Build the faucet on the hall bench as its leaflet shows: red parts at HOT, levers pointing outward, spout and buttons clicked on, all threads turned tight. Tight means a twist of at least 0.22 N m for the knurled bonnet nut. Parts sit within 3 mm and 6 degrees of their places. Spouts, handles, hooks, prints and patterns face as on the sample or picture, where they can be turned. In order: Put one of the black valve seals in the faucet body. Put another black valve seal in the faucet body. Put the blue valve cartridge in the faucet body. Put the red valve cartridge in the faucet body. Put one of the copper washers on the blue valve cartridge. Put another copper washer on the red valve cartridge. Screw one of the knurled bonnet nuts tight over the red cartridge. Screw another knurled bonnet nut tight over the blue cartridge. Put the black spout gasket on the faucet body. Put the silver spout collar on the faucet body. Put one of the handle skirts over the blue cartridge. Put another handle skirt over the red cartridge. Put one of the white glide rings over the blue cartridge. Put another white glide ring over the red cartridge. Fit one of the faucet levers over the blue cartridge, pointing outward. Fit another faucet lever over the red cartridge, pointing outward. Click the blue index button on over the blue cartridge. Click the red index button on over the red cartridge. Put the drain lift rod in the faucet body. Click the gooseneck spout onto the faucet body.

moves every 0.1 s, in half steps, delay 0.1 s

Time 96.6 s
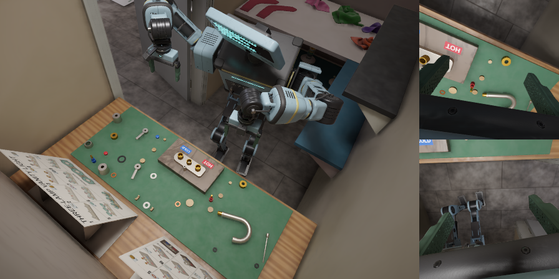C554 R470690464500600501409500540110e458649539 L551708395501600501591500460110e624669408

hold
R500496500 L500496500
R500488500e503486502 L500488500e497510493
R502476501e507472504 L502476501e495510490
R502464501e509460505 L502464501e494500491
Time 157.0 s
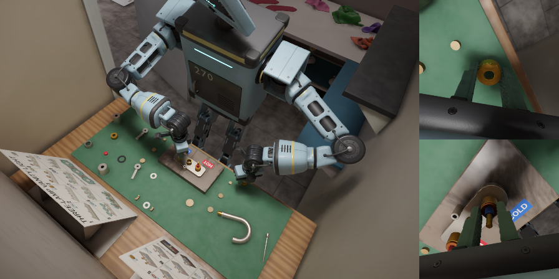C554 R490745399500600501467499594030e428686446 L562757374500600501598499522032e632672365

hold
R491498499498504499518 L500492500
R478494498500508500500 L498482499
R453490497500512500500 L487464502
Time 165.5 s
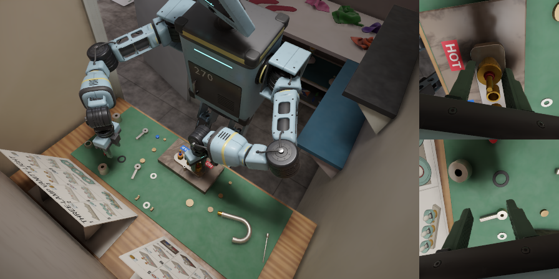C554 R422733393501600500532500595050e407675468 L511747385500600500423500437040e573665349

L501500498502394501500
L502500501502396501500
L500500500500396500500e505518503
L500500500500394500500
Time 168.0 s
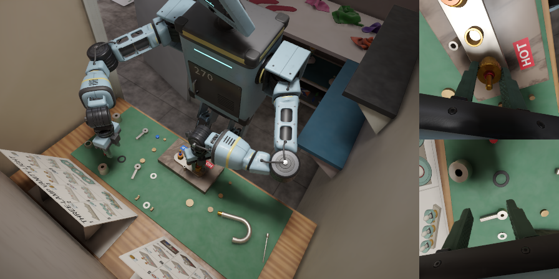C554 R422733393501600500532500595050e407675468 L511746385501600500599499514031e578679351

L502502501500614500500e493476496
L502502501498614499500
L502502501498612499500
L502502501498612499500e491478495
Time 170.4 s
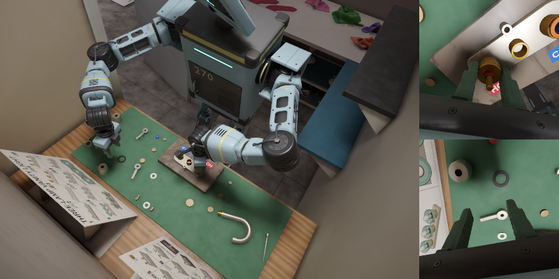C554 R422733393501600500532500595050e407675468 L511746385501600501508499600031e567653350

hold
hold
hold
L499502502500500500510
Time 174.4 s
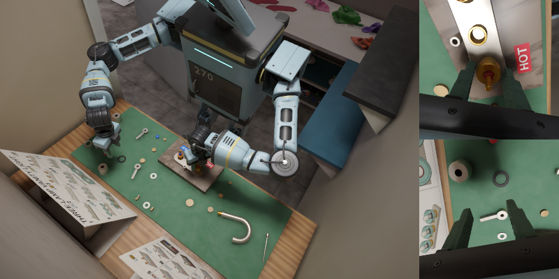C554 R422733393501600500532500595050e407674468 L511747385502600500590498544039e579681352

hold
hold
hold
L502500501501526498500
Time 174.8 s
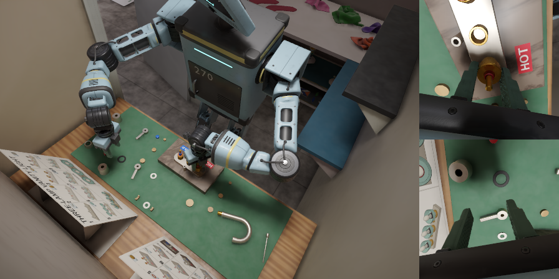C554 R422733393501600500532500595050e407674468 L511747385501600500590499544032e579681352

L502500501501570498492
L502500501500600500500e493478493
L502500501500610500500
L502500501501612498500
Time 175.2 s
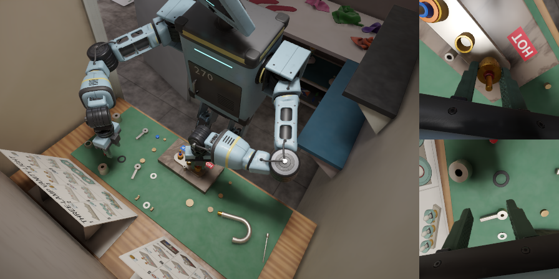C554 R422733393501600500532500595050e407675468 L511747385501600500598500482032e578677351

L502500501498612499500e491476495
L502500501498612499500
L502502501499612497500
L502502501499612497500e489476495
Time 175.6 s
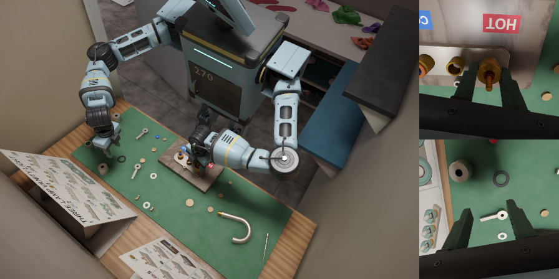C554 R422733393501600500532500595050e407674468 L511747385500600500562500421032e577674350

L503502499498612499500
L503502499498612499500
L503502499498612499500e488476497
L503502499498612499500
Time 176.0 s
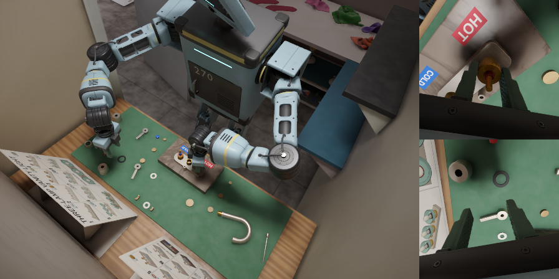C554 R422733393501600500532500595050e407675468 L511747385500600501484501401032e576670350

L503502499498612499500
L503502499497612501500
L503502499497612501500e488478500
L503502499497612501500
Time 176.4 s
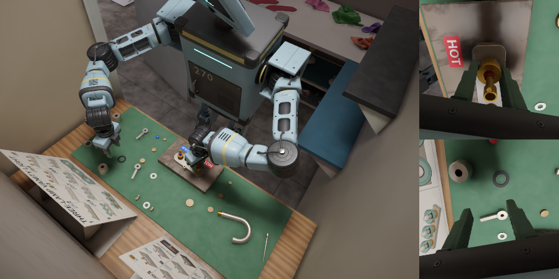C554 R422733393501600500532500595050e407675468 L511747385500600502411501454032e573664349

L501502498497612501500
L501502498497612501500
L501502498497612501500e487478502
L500502500497612501500
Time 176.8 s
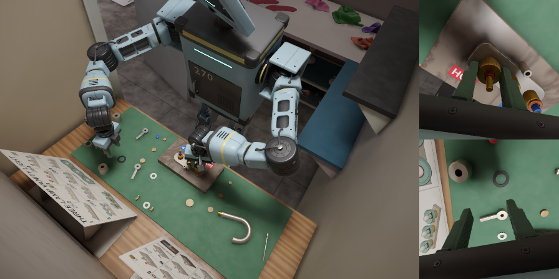C554 R422733393501600500532500595050e407675468 L511747385501600501403501524032e572661349

L500502500500612500500
L500502500500612500500
L500502500500612500500e487480502
L500502500500612500500
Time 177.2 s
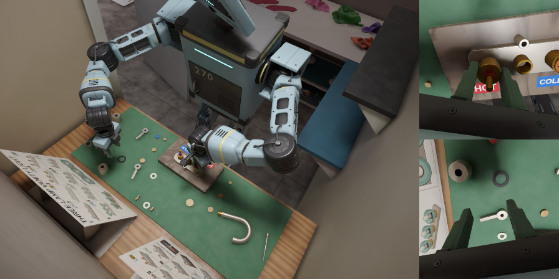C554 R422733393501600500532500595050e407674468 L511747385501600501461499592032e569656349

L500502500500612500500
L500502500500586500500
L500502500500542500500
L500502500500512500500
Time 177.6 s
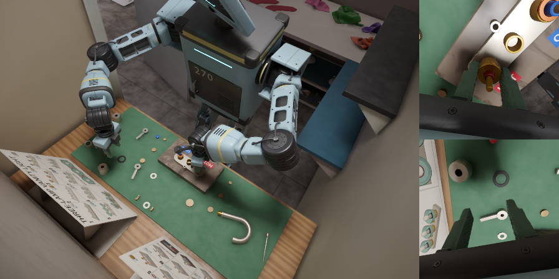C554 R422733393501600500532500595050e407674468 L511747385501600501518499598032e567654350

hold
hold
L500502500500500500510
L500502500500500500508
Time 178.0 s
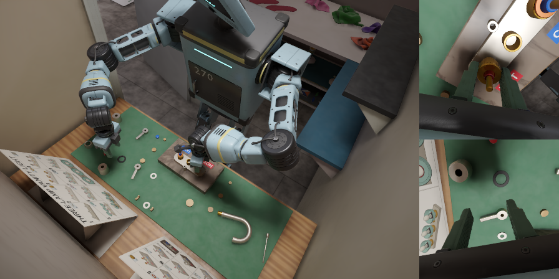C554 R422733393501600500532500595050e407674468 L511747385501600501520499598032e567653350

hold
hold
L499500502500474500500
L499500502500430500500e502506501
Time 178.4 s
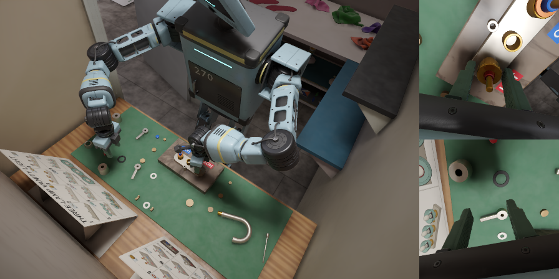C554 R422733393501600500532500595050e407674468 L511747385501600501514499599040e567654350

L500500500500400500500
L499498497500390500500
L501502498500388500500
L500500500500388500500e507516497
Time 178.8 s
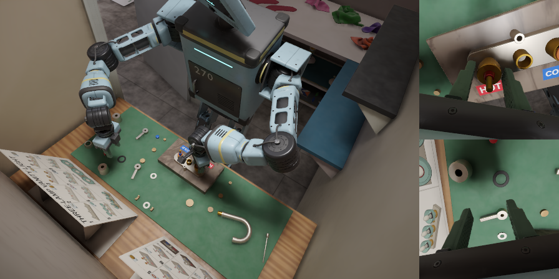C554 R422733393501600500532500595050e407674468 L511747385501600501449499586040e569656350

L499500502500388500500
L500500500500388500500
L500498500500388500500e511516502
L500500500500388500500
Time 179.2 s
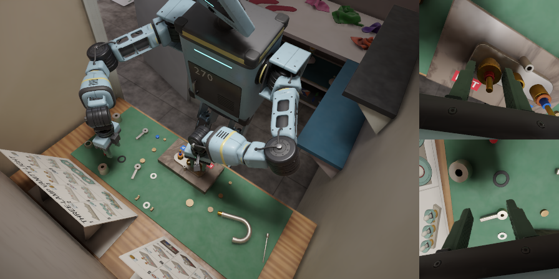C554 R422733393501600500532500595050e407674468 L511747385501600501401501511040e571661349

L500500500500388500500
L502502501500388500500e508520498
L500500500500388500500
L500500500500388500500
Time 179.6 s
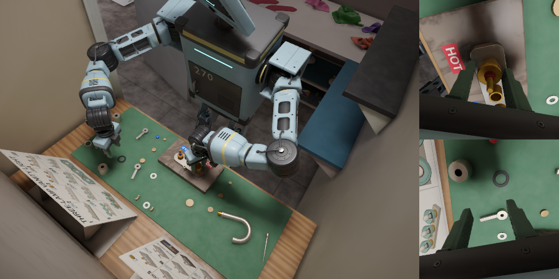C554 R422733393501600500532499595050e407675468 L511747385501600500425501434040e573665349

L501500498500388500500e508518502
L500500500500388500500
L500500500500388500500
L500502500500388500500e508520502
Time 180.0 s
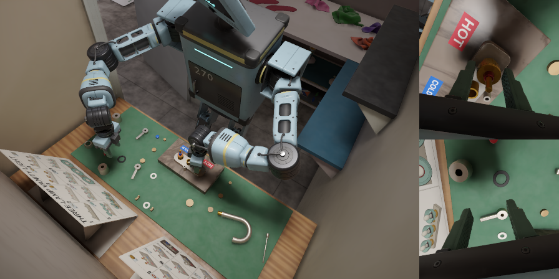C554 R422733393501600500532500595050e407674468 L511747385501600500498500400040e575670350

L500500500499388502500
L500500500499388502500
L502500501502390501500e510520504
L501500498502388501500
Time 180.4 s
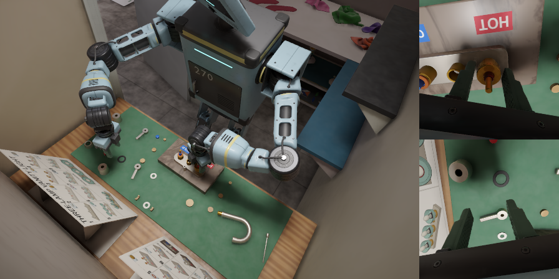C554 R422733393501600500532500595050e407674468 L511747385501600500564499423040e576673350

L500500500500388500500
L500502500500388500500e504522505
L500500500500388500500
L500500500500388500500
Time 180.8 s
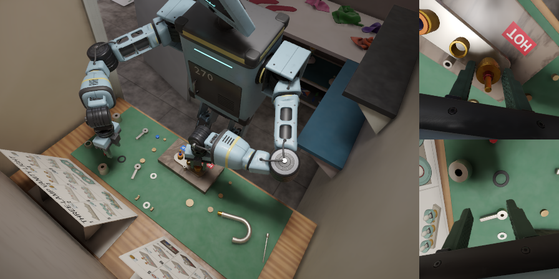C554 R422733393501600500532500595050e407675468 L511747385501600500600499506040e578679351

L500500500500414500500e506516506
L500500500500458500500
L500500500500488500500
hold
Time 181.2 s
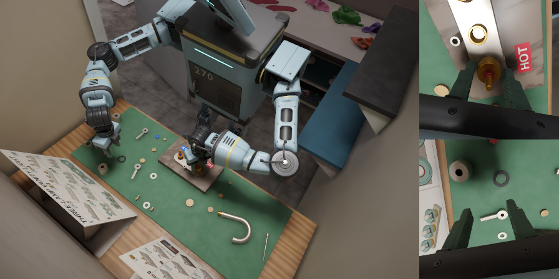C554 R422733393501600500532500595050e407674468 L511747385502600500590498544040e579681352

hold
L500498500500502500485
hold
L500500500
L502500501500500500500
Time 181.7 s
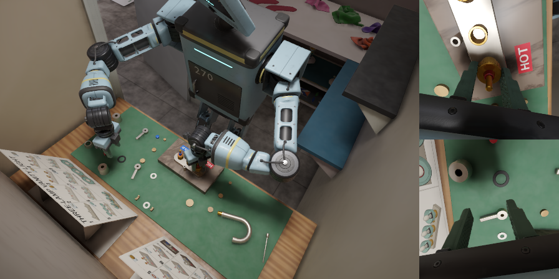C554 R422733393501600500532500595050e407674468 L511747385501600500590499544032e579681352

L502500501500508500500
L502500501500544500492
L502500501500584500500
L502500501500606500500e493476493
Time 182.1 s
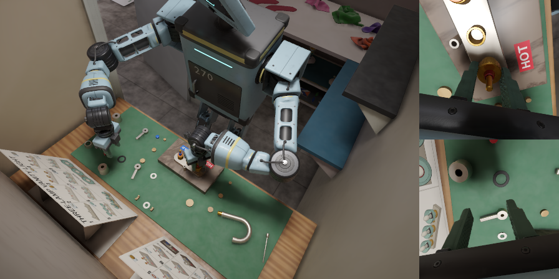C554 R422733393501600500532500595050e407674468 L511747385501600500597499524032e579680352

L502502501500612500500
L502502501500612500500
L502502501500610500500e493476493
L503502502500610500500
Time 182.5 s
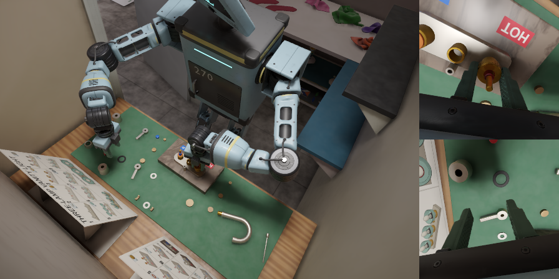C554 R422733393501600500532500595050e407675468 L511747385501600500584499446032e577675351

L503502502500610500500
L503502502500610500500e492476498
L504502500500612500500
L504502500498612499500
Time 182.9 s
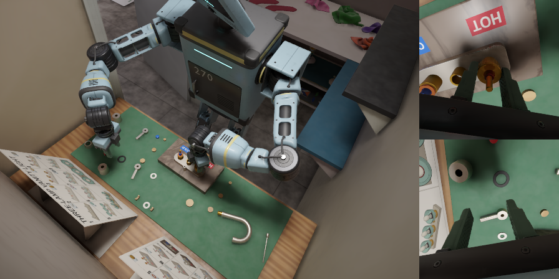C554 R422733393501600500532500595050e407674468 L511747385500600500520500402032e575670350

L503502499498610499500
L503502499498610499500e489478498
L503502499498610499500
L503502499498610499500
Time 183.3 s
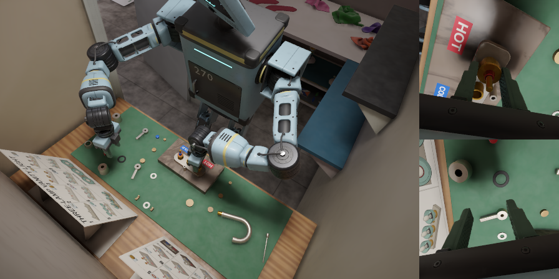C554 R422733393501600500532500595050e407674468 L511747385500600501443501418032e574666349

L503502499498610499500e488478500
L503502499498610499500
L501502498497610501500
L501502498497612501500
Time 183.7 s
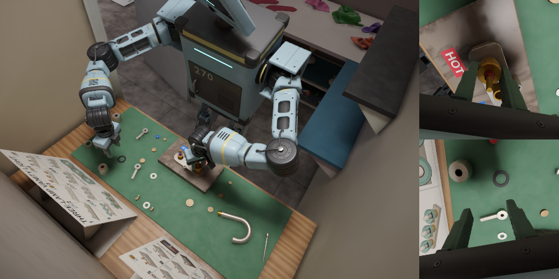C554 R422733393501600500532500595050e407674468 L511747385501600501403501474032e572663349

L500502500500614500500e487478499
L502502501500614500500
L502502501500612500500
L500500500500612500500
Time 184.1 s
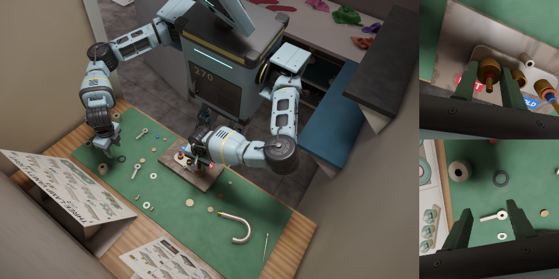C554 R422733393501600500532500595050e407675468 L511747385501600501420500560032e570658349

L500500500500604500500e488480504
L498500499500570500500
L500500500500528500500
L500500500
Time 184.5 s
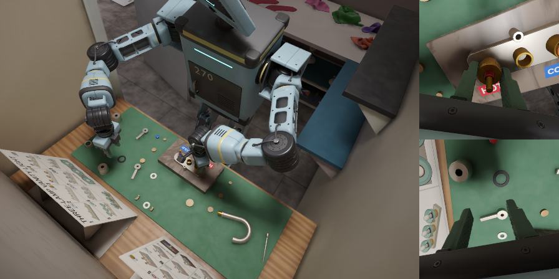C554 R422733393501600500532500595050e407674468 L511747385501600501466500594032e568655350

hold
L500500500500510500500
L500500500500546500500
L500500500500578500500
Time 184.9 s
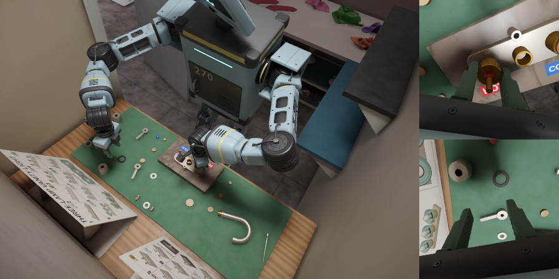C554 R422733393501600500532500595050e407674468 L511747385501600501469500595031e568655350

L502500501500564500500
hold
hold
hold
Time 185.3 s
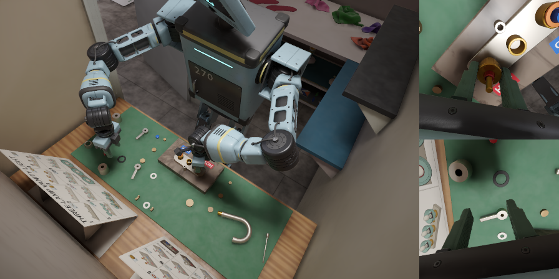C554 R422733393501600500532500595050e407674468 L511747385501600501506499600032e567654350

hold
L502500501500500500510
L502500501500500500509
hold
hold
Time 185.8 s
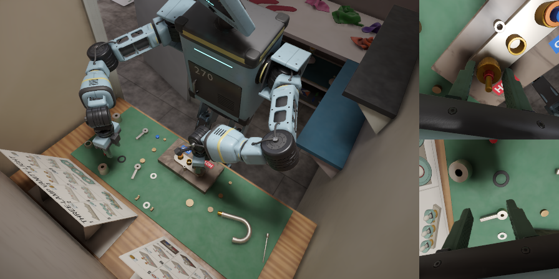C554 R422733393501600500532500595050e407674468 L512747385501600501506499600041e567654350

L500498500
L498486499
L499470497
L497444489
L495424478501498498509e522448499
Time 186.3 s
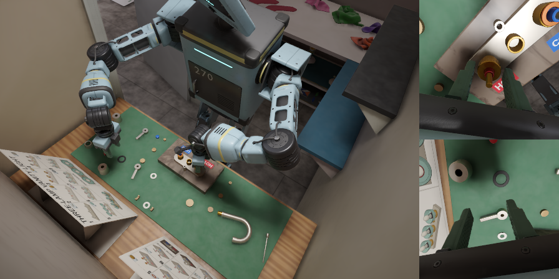C554 R422733393501600500532500595050e407674468 L511744385501600500506499600041e568652350

L489424456501484498500e525450501
L485438437500468500500e528464501
L483460421500452500500e522482499
L480480415500440500500e513496498
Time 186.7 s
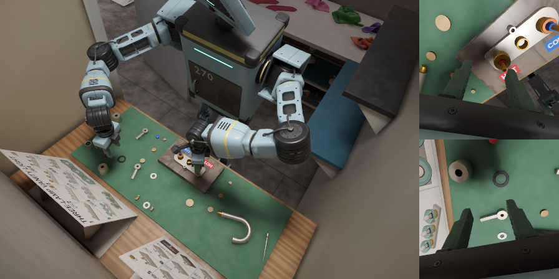C554 R422733393501600500532500595050e407674468 L509728374501600501490499599050e575642350

L478498409500434500500e504506498
L478506409500432500500e496510500
L480514410500432500500e488516500
L479512412497434501500e484514499
